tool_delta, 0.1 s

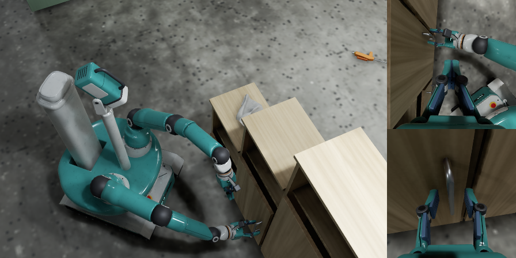R 249 2069 640, 89 38 25, 27 0 -96, 45. L 119 1781 693, 20 90 -39, -89 0 -45, 0. Camera 2393, -2 87 50, 100 2 0

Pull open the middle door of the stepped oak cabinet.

R500500500500500500460 L500500500
